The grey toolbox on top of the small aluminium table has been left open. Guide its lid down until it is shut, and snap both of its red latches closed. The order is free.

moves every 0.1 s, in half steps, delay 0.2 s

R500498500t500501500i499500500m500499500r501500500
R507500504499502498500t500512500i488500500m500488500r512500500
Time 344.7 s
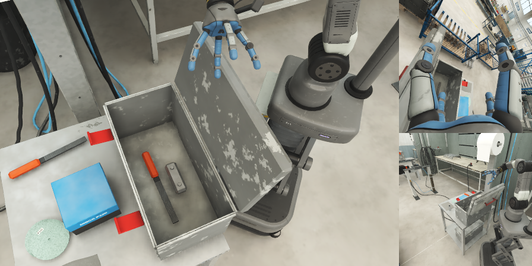C560 R520632368510543410401494486126t500427623i572500623m500572623r428500623e580592408

R520504511498506494500
R538510525497514488500t500511499i489500499m500489499r511500499
R556516538493520483500t500507499i490500499m500490499r510500499
R568522549490522480500t500506500i489500500m500489500r511500500
R570530557486522479500t500505500i488500500m500488500r512500500
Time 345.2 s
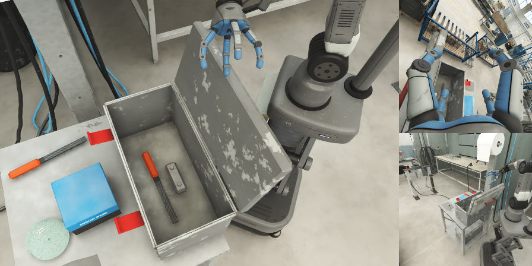C560 R526634372506541409400500494106t500440623i560500623m500560623r440500623e585591408

R563538563483522478500t500505500i488500500m500488500r512500500
R558544567481520476500t500507500i488500500m500488500r512500500
R550550567476516475500t500508500i488500500m500488500r512500500
R539554566473514477500t500509500i494500500m500494500r506500500
R529558560473512478500t500509500i495500500m500495500r505500500
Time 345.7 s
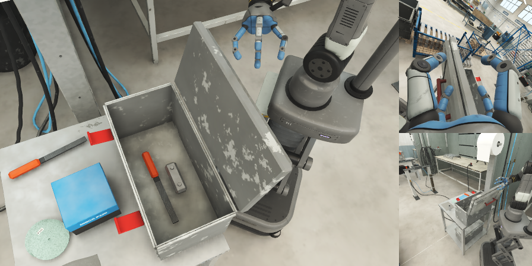C560 R543643388493526404403521513081t500449623i543500623m500543623r457500623e593591407

R521562554473510478500t500509500i496500500m500496500r504500500
R514566544473512478500t500503500i493500499m500493499r507500499
R505570532473512478500t500513498i478500494m500478494r522500494
R497570519476512480500t500504499i495500499m500495499r505500499
R492568508476514482500t500515497i484500495m500484495r516500495
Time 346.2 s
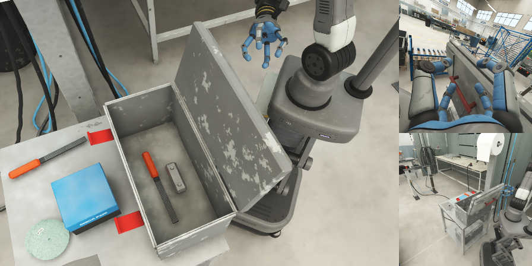C560 R550660402483501401411543516061t500460623i534500623m500534623r466500623e579597429

R490556501481512485500t500499501i511500503m500511503r489500503
R491540496489508489500
R495522495494506493500t500494502
R497508497i506500501m500506501r494500501
hold
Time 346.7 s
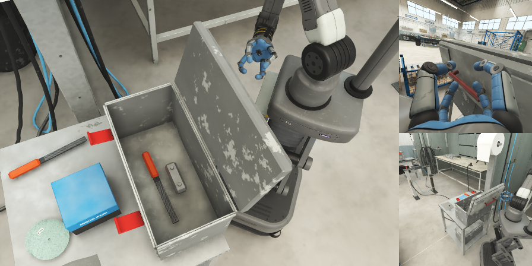C560 R548674404473487405420558515051t500467623i531500623m500531623r469500623e569613449

hold
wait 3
R499496498
hold
hold
hold
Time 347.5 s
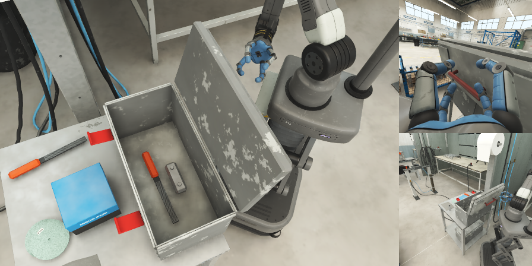C560 R547675404472486405420558515056t500465623i535500623m500535623r465500623e569614450

R500504500
R500516500e500518500
R500532500e501534498
R499546498e500548500
R499550498e499548502
R500548500e499548502
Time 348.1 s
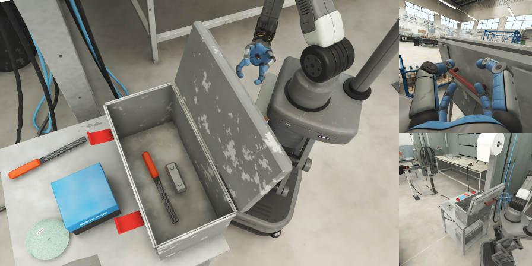C560 R547679404472486405420558515056t500465623i535500623m500535623r465500623e569618450

R500542500e500544500
R500540500e499540498
R499538498e501538498
R499534498e503534495
R500522500e506524490
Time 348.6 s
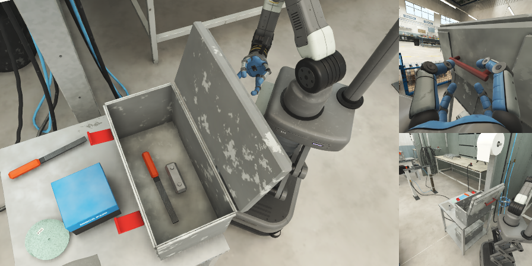C560 R547692404472486405420558515056t500465623i535500623m500535623r465500623e568631451

hold
hold
hold
hold
hold
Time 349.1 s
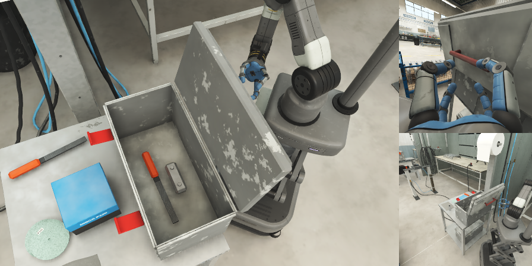C560 R547697404472487405420558515056t500465623i535500623m500535623r465500623e569636449

R496498493
R490498486
R483496478
R477494471
R472492466
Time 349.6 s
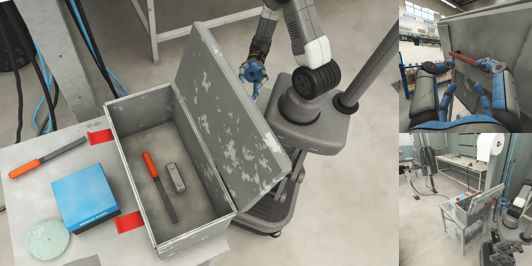C560 R546697402472486405420558515056t500465623i535500623m500535623r465500623e568636449

R471492464t500501500i499500500m500499500r501500500
R472492466t500506498i492500498m500492498r508500498
R475492472t500505500i495500500m500495500r505500500
R481494478t500505500i495500500m500495500r505500500
R485496483t500503501i497500501m500497501r503500501
